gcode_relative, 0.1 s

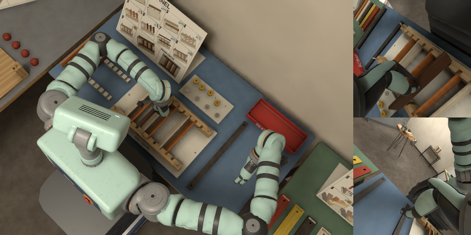R 362 -402 1047, 0 1 -100, -100 0 0, 35, tips 13 15 104, 18 63 105, 3 63 106. L 358 34 946, 0 52 -86, 0 86 52, 0, tips 13 -31 104, 13 -48 105, 5 -38 55. Base. Camera 5 -306 2305, 27 18 -95, 67 -74 5

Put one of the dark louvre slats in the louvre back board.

T1 G91 G1 X0.0 Y0.0 Z0.0 A0.0 B0.0 C0.0 S35.5
T2 G91 G1 X0.1 Y0.4 Z-7.4
